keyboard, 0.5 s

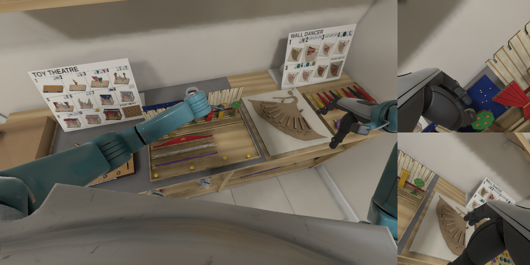R 380 394 251, 0 100 0, 12 0 99, 96, tips 15 -12 123, 21 106 124, 4 106 125. L -23 542 459, -5 98 20, 22 20 -95, 13, tips 15 -33 125, 21 -61 125, 4 -61 125. Base. Head 7 60. Camera 1468, 0 86 51, 100 0 0

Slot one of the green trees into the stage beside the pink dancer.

L> f16
